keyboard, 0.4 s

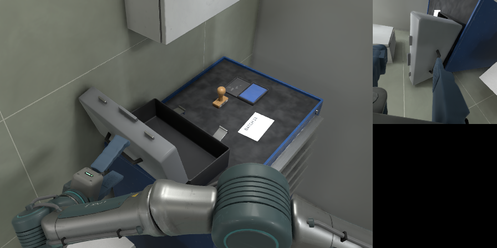R -162 692 564, 37 41 83, -30 90 -31, 90. Camera 911, 0 68 73, 100 0 0

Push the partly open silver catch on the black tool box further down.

> d42 r72 w11 k10 e2 j8
